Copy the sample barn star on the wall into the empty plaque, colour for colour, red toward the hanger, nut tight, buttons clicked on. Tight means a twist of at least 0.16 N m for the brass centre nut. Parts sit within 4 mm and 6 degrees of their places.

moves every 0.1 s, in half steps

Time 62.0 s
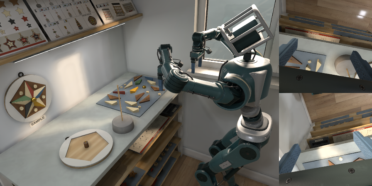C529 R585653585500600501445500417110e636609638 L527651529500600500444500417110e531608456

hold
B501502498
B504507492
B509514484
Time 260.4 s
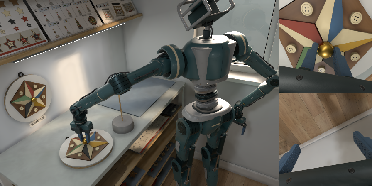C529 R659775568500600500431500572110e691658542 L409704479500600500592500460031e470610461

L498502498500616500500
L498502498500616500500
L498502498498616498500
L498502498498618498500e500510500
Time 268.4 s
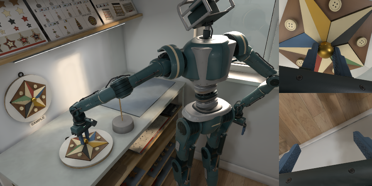C529 R659775568500600500431500572110e691658542 L409705478500600500441501420030e471614460

L498500500500614500500e504510496
L498498500498614500500
L498498500500612500500
L498498500500612500500
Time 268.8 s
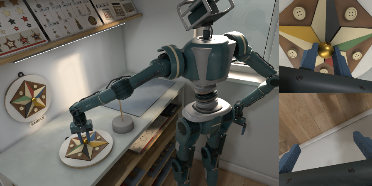C529 R659775568500600500431500572110e691658542 L409705478500600500402500481030e472615459

L498498500500614500500
L500498500498614498505e502508500
L500498500498612498500
L500498500500612498500
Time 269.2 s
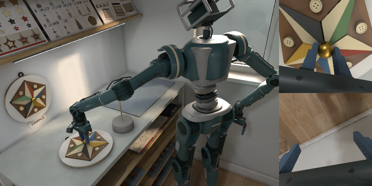C529 R659775568500600500431500572110e691658542 L409705478501600500427500569030e473616459

L500498500500612498500
L500498500498614500500
L500498500498606500500e502506498
L500498500500566498500
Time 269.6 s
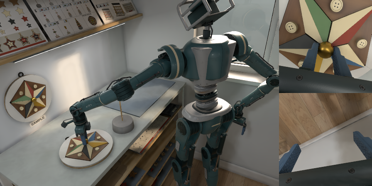C529 R659775568500600500431500572110e691658542 L409705478500600500501500600030e473617459

L500498500500524500500
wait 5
L500496500
hold
hold
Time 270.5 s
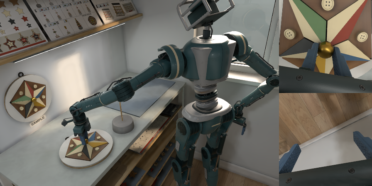C529 R659775568500600500431500572110e691658542 L409705478500600500512500599030e473617459

L500496498500500500510
hold
L500498500
hold
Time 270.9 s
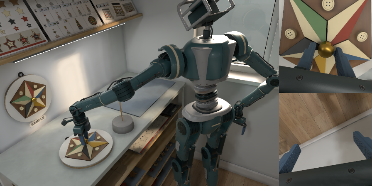C529 R659775568500600500431500572110e691658542 L409705478500600500512500599040e473617459

L500500500500474500500
L500500500500430500500
L500500500500400500500
L500500500500390502500
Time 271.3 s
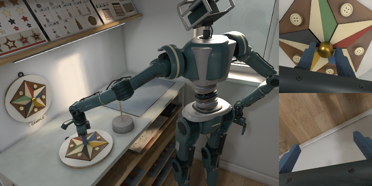C529 R659775568500600500431500572110e691658542 L409705478501600500458500591040e472616459

L500500500500386502500e502502498
L500500500500386502500
L500500500502388502500
L500500502502388502500
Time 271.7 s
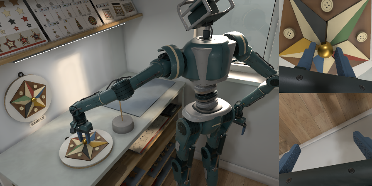C529 R659775568500600500431500572110e691658542 L409705478500600501404500529040e473616459

L500500500500386500500
L500500500500388500500
L500500500502388502500
L500500500502386502500e502500498
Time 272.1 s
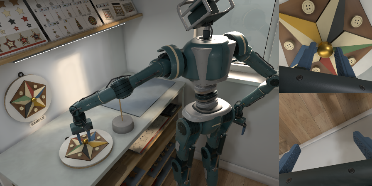C529 R659775568500600500431500572110e691658542 L409705478500600501415500447040e472614459

L500500500500386500500
L500500500500388500500
L500500500500388502500
L500500500502386502500
